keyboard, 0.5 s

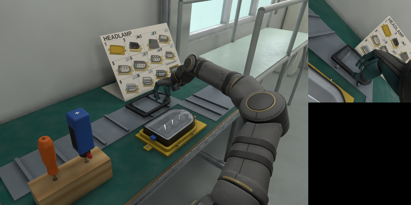R 29 442 772, -13 99 7, -72 -14 68, 20, tips 13 22 104, 18 55 105, 4 56 105. Base. Camera 507, 0 51 86, 100 -1 0

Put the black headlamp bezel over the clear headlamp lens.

> a2 f1 w6 thumb 0 -2 0 index 0 2 0 middle 0 1 0
